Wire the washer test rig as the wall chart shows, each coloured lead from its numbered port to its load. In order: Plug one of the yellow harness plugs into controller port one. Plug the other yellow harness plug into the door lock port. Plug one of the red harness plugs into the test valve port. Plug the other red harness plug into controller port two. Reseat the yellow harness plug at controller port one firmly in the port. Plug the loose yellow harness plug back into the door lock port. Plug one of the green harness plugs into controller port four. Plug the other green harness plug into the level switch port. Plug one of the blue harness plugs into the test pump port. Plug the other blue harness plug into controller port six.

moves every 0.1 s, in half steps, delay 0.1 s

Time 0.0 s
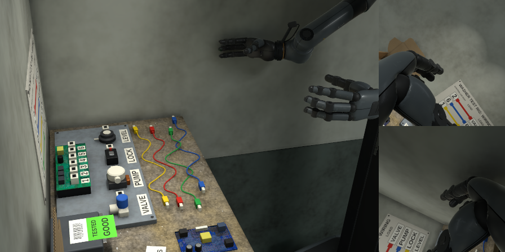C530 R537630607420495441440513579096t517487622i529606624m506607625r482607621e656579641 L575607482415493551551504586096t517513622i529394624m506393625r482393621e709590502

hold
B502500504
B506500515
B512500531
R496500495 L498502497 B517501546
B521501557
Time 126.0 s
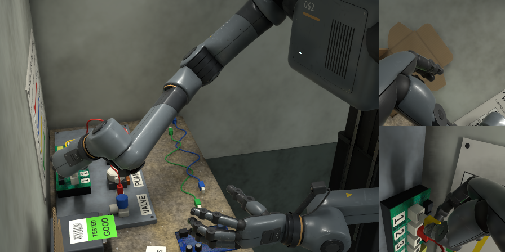C530 R427674501475552581416530455001t529533623i524557624m506544566r487541559e510620543 L517645428421493561561504579096t517513622i529394623m506393625r482393621e653629432

R500510500
R500510500
R498510501
R500510503
R500506503
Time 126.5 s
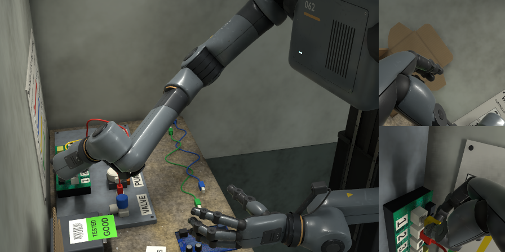C530 R427676501475552581416530455001t529533623i524557624m506544566r487541559e510620542 L517645428421492561561504579096t517513622i529394623m506393625r482393621e653629432

hold
hold
R499510506
R501516507
R501520507
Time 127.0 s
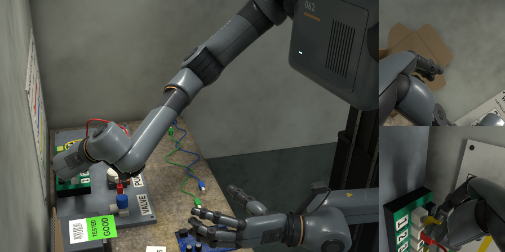C530 R427676501475552581416530455001t529533623i524557624m506544566r487541559e511620542 L517645428421492561561504579096t517513622i529394623m506393625r482393621e653629432

R500522510
R500524513
R501526514
R500522513
R503524513
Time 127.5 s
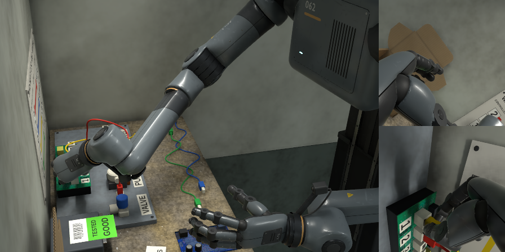C530 R427678501474552581416529454001t530533623i524556623m506544566r487541559e511621541 L518645428421492561561504579096t517513622i529394623m506393625r482393621e653629432

R501524514
R501522514
R501510507
R501500502
R501496502
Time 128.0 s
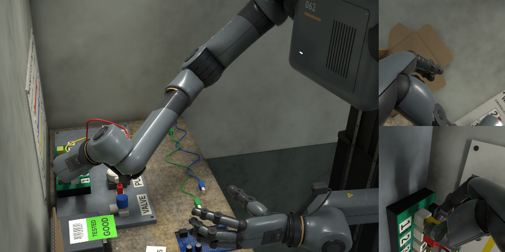C530 R427678501475553581416530455001t531533623i524556623m506544566r487541559e511621542 L517645428421492561561504579096t517513622i529394623m506393625r482393621e653629432

R500494500
hold
hold
hold
Rt499521492i498481491
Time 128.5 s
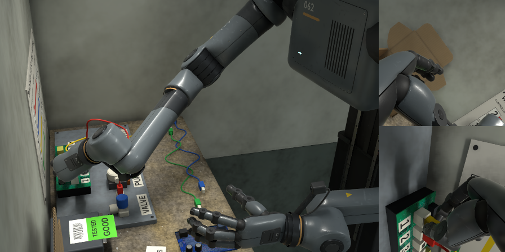C530 R427677501475553581416530455000t532533623i524556624m506544566r487541559e511621542 L517645428421493561561504579096t517513622i529394623m506393625r482393621e653629432

Rt499507498i499493498
Rt500499500i500501500
Rt500499500i500501500
Rt500498500i500501500
Rt500498500i500502500
Rt497495500i500505500m500500501r500500501
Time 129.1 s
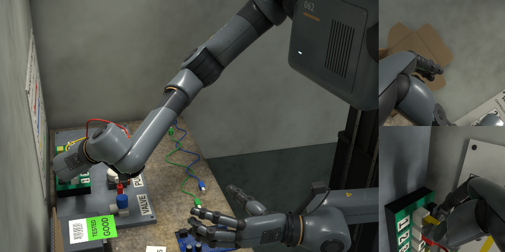C530 R427677501475553581416530455005t532530623i525559624m506544566r487541559e511621542 L517645428421493561561504579096t517513622i529394623m506393625r482393621e653629432

Rt491495500i501507500m500500505r500500504
Rt490497500i501505500m500500506r500499506
Rt489499500m500500506r500500506
Rm500500504r500500504
Rt495500500i500501500m500500503
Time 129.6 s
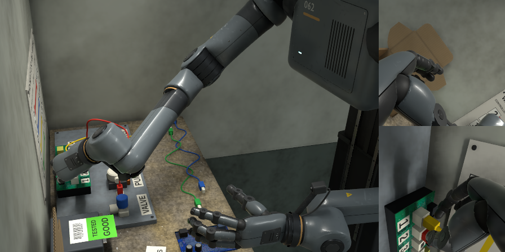C530 R427677501475553581416530455012t520526623i525565624m506544573r487540565e511621542 L517645428421493561561504579096t517513622i529394623m506393625r482393621e653629432

R502498499r500500501
R506488488
R512476473498500501500
R525464457492502503500
R537458447488506504500
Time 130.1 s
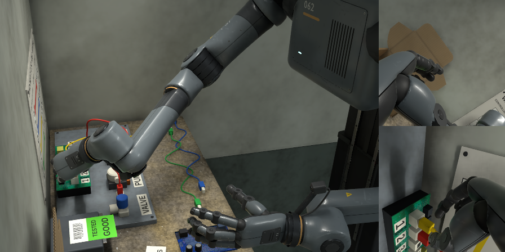C530 R430672495475554580416528454012t517526623i525566624m506544574r487540566e511621540 L517645428421493561561504579096t517513622i529394623m506393625r482393621e653629432

R554456449485508507500e507506499
R568458456480508511500
R581468474477510510500
R592474488475512510500
R599480503473514508500
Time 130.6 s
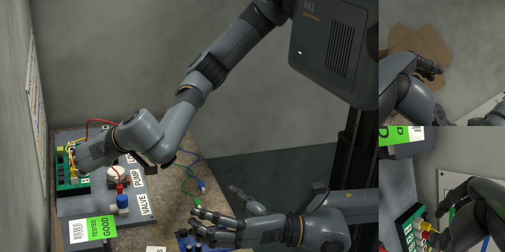C530 R450662485476568569410512457012t517526623i525566624m506544574r487540566e517626545 L517645428421492561561504579096t517513622i529394623m506393625r482393621e653629432

R602484516472512507500
R599490534471510502500e558532566
R592494552470510498500e562526578
R584498566469510494500e571518589
R572502578470508491500
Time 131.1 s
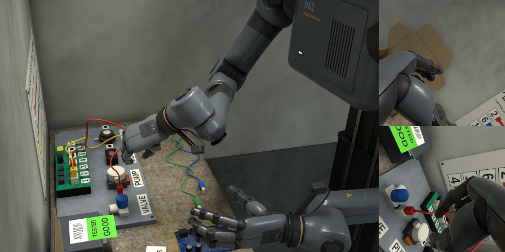C530 R476660496481585549406500465012t517526623i525566624m506544574r487540566e534634565 L517645428421492561561504579096t517513622i529394623m506393625r482393621e653629432

R554506590475512492500
R536510599482518494500
R515512603486522496500
R498514604492526496500
R485514604499528498500e540476547
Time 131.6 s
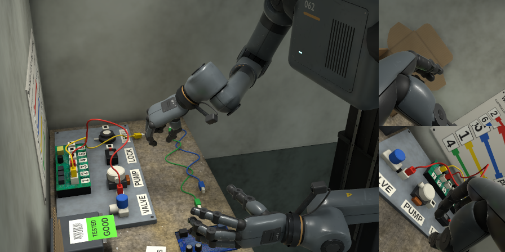C530 R484663522493593535402500482012t517526623i525566624m506544574r487540566e554630589 L517645428421492561561504579096t517513622i529394623m506393625r482393621e653629432

R477514600503530500500e529478536
R473516598503532500500e523484525
R472518596503534500500e518490516
R472518586504536502500e511498507
R471518576505536503500
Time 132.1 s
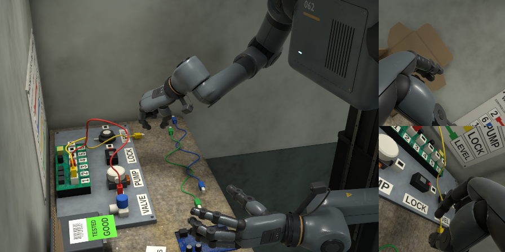C530 R477667549505593536401500513012t517526623i525566624m506544574r487540566e560627595 L517645428421492561561504579096t517513622i529394623m506393625r482393621e653629432

R471520566507536502500
R472522555507536502500
R475522546505536503500
R474522541507536505500
R475524536507536505500
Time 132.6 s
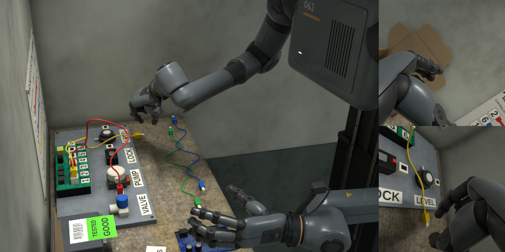C530 R470673564515591538411496546012t517526623i525566624m506544574r487540566e556630589 L517645428421493561561504579096t517513622i529394623m506393625r482393621e653629432

R475524530507534505500
R476522527508534504500
R477522526507536502500e462508469
R477522526505536503500
R477524526507534505500
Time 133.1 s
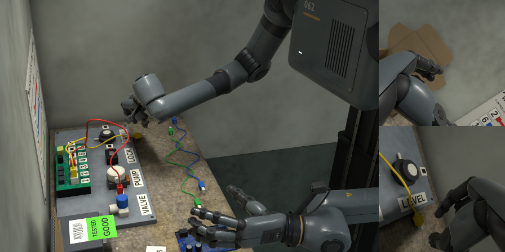C530 R463680572525590536433489573012t517526623i525566624m506544574r487540566e547634580 L517645428421493561561504579096t517513622i529394623m506393625r482393621e653629432

R479522525505530503500
R482516519504526502500
R490508510504516502500
hold
hold
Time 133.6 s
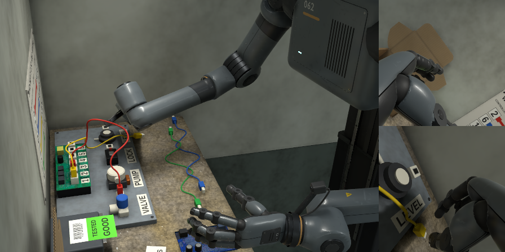C530 R459683576530589534449485584012t517526623i525566624m506544574r487540566e541634574 L517645428421493561561504579096t517513622i529394623m506393625r482393621e653629432

hold
R501514502
R502528503498500501500
R504534502
R504532502
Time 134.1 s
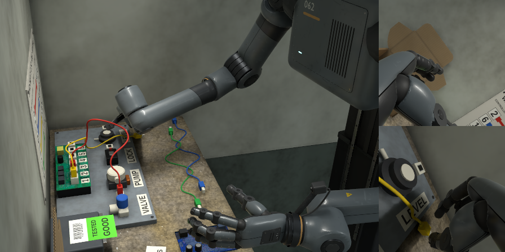C530 R460688576530589534449485584012t517526623i525566624m506544574r487540566e541635573 L517645428421493561561504579096t517513622i529394623m506393625r482393621e653629432

R504526502
R502518503
R501510502
hold
hold
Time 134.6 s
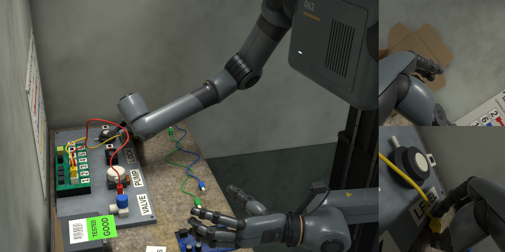C530 R461693577529589534448485584012t517526623i525566624m506544574r487540566e542635573 L517645428421493561561504579096t517513622i529394623m506393625r482393621e653629432

hold
Rt500504500i500497500
hold
Rt500504500
Rt500503500i500497500
Rt500503500
Rt500503500i500497500
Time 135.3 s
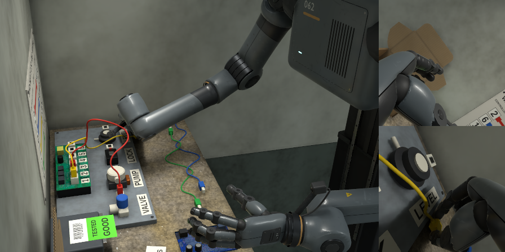C530 R461693577529590533448485584006t517531623i525563624m506544574r487540566e542635573 L517645428421493561561504579096t517513622i529394623m506393625r482393621e653629432

Rt500503500i500497500
Rt499500500i500501500
Rt500510497i499490497m500500499r500500499
Rt502521492i498480491m500500497r500500497
Rt504528488i498473487
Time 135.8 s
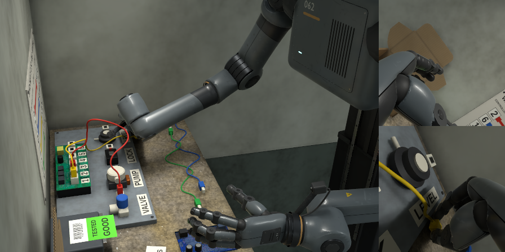C530 R461693577529589533448485584002t516533623i525560624m506544574r487540566e542635573 L517645428421493561561504579096t517513622i529394623m506393625r482393621e653629432

Rm500500497r500500497
Rt507526489m500500497r500500497
Ri498475487m500500497
Rt509525489m500500497r500500497
Rm500500497r500500497
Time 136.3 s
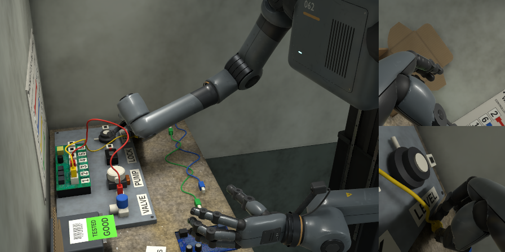C530 R461693577529589533448485584000t513536622i525559624m506544569r487540561e542635573 L517645428421493561561504579096t517513622i529394623m506393625r482393621e653629432

hold
Rt515524490i498474487m500500498
hold
hold
Rt511526489
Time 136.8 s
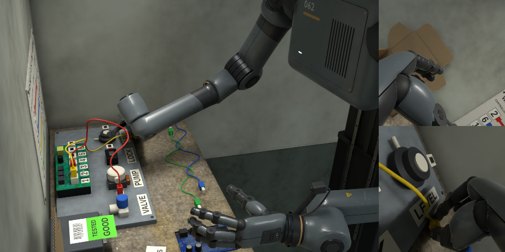C530 R461693577529589534448485584001t521534623i525560624m506544566r487540559e542635573 L517645428421493561561504579096t517513622i529394623m506393625r482393621e653629432

Rt507527489
R500502500t503527488i498474487
R500502500499500498500
hold
hold
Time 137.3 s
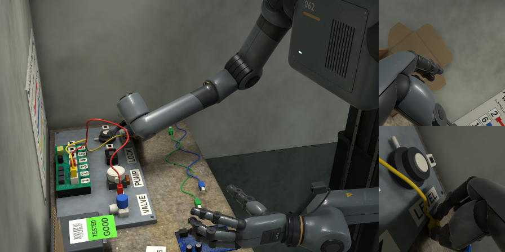C530 R461693577530589533448486584001t520534623i525560624m506544566r487540559e542635573 L517645428421493561561504579096t517513622i529394623m506393625r482393621e653629432

hold
R501480502496502508500
R501458502491504515500
R500448497488506520500
R498450491484508525500e527500517
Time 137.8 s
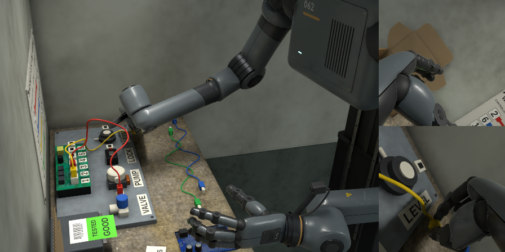C530 R460685576522594527452486587001t519534623i525560624m506544566r487540559e546636575 L517645428421492561561504579096t517513622i529394623m506393625r482393621e653629432

R495462484484508528500
R490472477482508529500
R486480476482508529500
R487486474484508528500
R489488473482508529500
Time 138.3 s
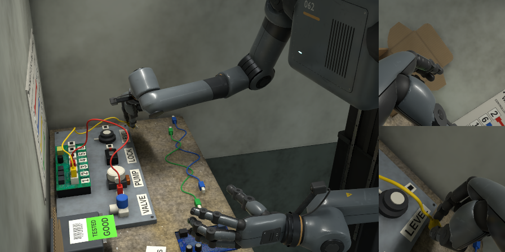C530 R457678570496599509462490592001t519534623i525560624m506544566r487540559e552637575 L517645428421493561561504579096t517513622i529394623m506393625r482393621e653629432

R489488473482508529500
R489486473482508529500
R487486474482508529500
R487488474482508529500e522506495
R489490473482508529500e522504495
